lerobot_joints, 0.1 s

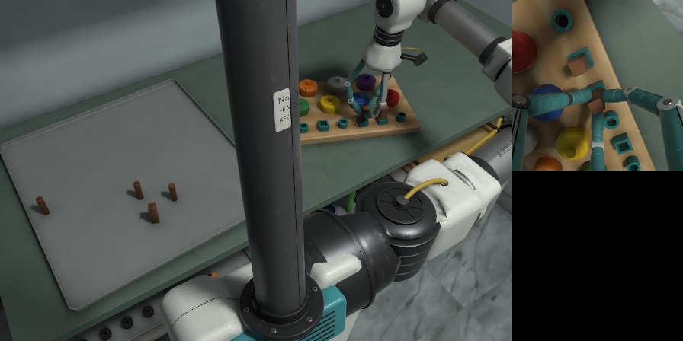R joints 100 88 -82 90 -89 95 77, 486 -538 66, 5 3 -100, -26 96 1, 15, tips 0 -15 199, 10 6 199, -13 7 199. Torso joints 218. Base. Camera -164 134 836, 59 -33 -74, -49 -87 0
{"j1.pos": 99.7, "j2.pos": 87.7, "j3.pos": -81.5, "j4.pos": 89.6, "j5.pos": -88.9, "j6.pos": 95.2, "j7.pos": 76.8, "grip.pos": 8, "thumb_x.pos": 0.0, "thumb_y.pos": -14.5, "thumb_z.pos": 199.1, "index_x.pos": 10.4, "index_y.pos": 5.9, "index_z.pos": 199.4, "middle_x.pos": -13.0, "middle_y.pos": 7.4, "middle_z.pos": 199.1, "t1.pos": 218.0, "forward.pos": 0.0, "left.pos": 0.0, "turn_left.pos": 0.0}

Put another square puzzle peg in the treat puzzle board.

{"j1.pos": 99.6, "j2.pos": 87.7, "j3.pos": -81.6, "j4.pos": 89.6, "j5.pos": -88.9, "j6.pos": 94.9, "j7.pos": 76.8, "grip.pos": 7, "thumb_x.pos": 0.0, "thumb_y.pos": -14.6, "thumb_z.pos": 199.1, "index_x.pos": 10.4, "index_y.pos": 5.9, "index_z.pos": 199.4, "middle_x.pos": -13.0, "middle_y.pos": 6.9, "middle_z.pos": 199.1, "t1.pos": 218.0, "forward.pos": 0.0, "left.pos": -0.1, "turn_left.pos": 0.0}
